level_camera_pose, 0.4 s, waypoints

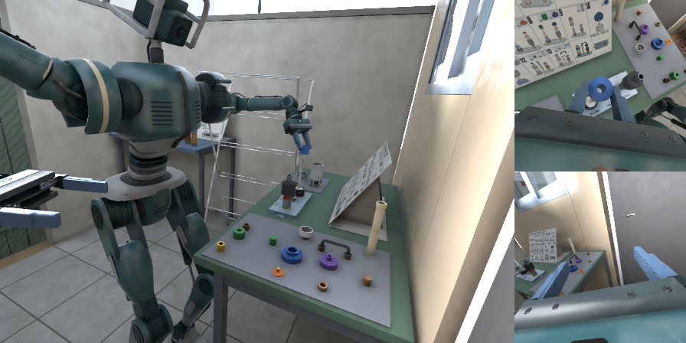R -270 194 379, 100 4 0, 0 0 -100, 110. L 209 230 1057, 30 76 -58, -88 -1 -47, 37. Base. Camera 458, 2 31 95, 100 -7 0
R433548345600504500500500400110 L552557514530576442412499453037 B500500500

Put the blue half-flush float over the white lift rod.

L552584518530576442412499453000
